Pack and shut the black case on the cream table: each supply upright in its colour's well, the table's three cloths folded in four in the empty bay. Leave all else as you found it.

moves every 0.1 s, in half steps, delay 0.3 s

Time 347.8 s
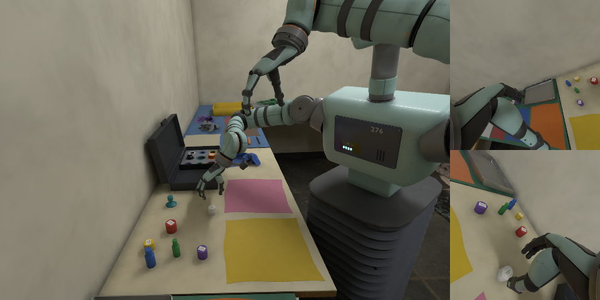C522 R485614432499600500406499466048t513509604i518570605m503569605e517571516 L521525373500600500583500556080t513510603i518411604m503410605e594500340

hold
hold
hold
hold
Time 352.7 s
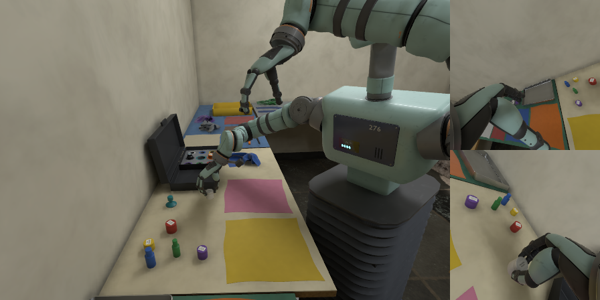C522 R482614438499600500405499470021t512521604i518555605m503554605e523585516 L520525375500600500583500556080t513510603i518411604m503410605e593501340

R478496595502520500500e542480548
R478498593502520500500e542484542
R478498593502520500500e543488538
R478496595502520500500e543492534
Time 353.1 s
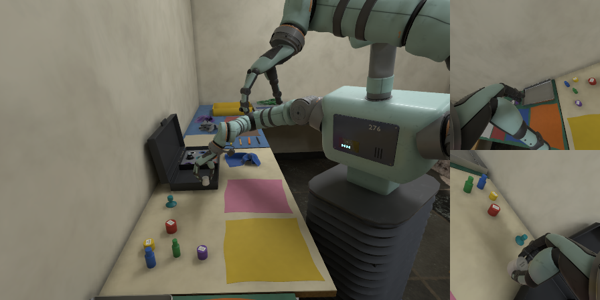C522 R476612459500600499401500484021t512521604i518555605m504555605e531576529 L520524375500600500583500556080t513510603i518411604m503410605e593501340

R478498595502520500500e539500526
R476498595502520502500
R478496595502520502500t503514497m500495498
R478498595502518500500
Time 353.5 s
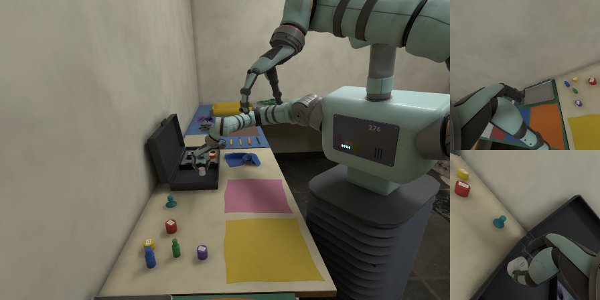C522 R471612480501600500400501498021t512521604i518555605m504555605e540573538 L520525375500600500583500556080t513510603i518411604m503410605e593501340

R478498595502518500500
R478498595500520500500
R478498595500520500500
R478498595502520500500
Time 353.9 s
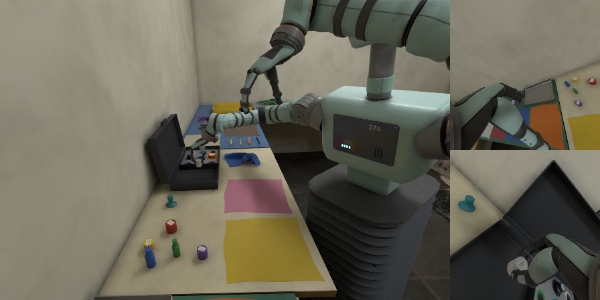C522 R466612498500600500401500511021t513521604i518555605m503554605e548573542 L520525375500600500583500556080t513510603i518411604m503410605e593501340

R478498595502520500500
R478498595502520502500
R478498595502520502500
R478498593502520500500
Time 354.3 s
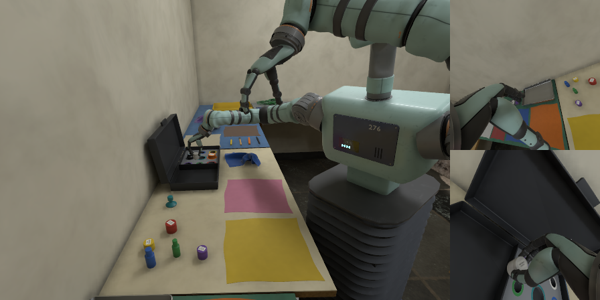C522 R460612522501600500404501527021t514521605i518555605m503554605e552573544 L520525375500600500583500556080t513510603i518411604m503410605e593501340

R478498593502520500500
R478498595502520500500t500514496
R478498595502520500500
R478502593502520500500
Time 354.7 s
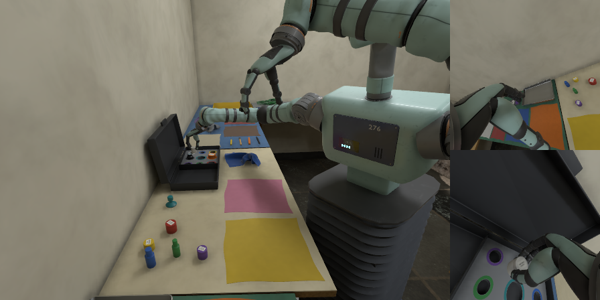C522 R455612540500600500408501539021t514521605i518555605m503554605e550573544 L520525375500600500583500556080t513510603i518411604m503410605e593501340

R478508589502518502500
R485528567502514502500
R492550540502508500500
R497550518
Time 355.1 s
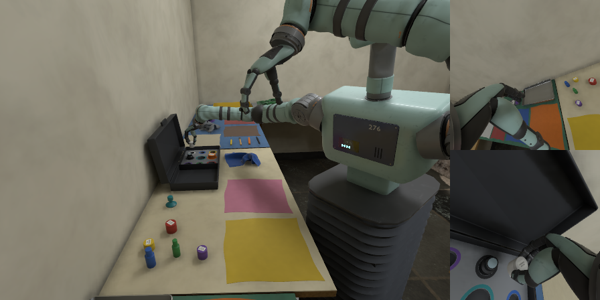C522 R449612564501600499416501553021t513521604i518555605m503554605e543571541 L520525375500600500583500556080t513510603i518411604m503410605e593501340

R500534504
R502516498
hold
hold
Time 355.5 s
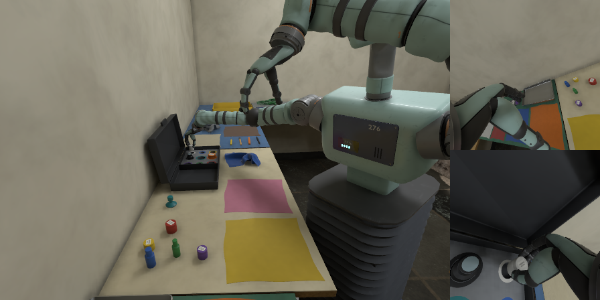C522 R447621572501600500418501558021t513521604i518555605m503554605e536573535 L520525375500600500583500556080t513510603i518411604m503410605e593501340

R504496498
hold
hold
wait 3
R504496498
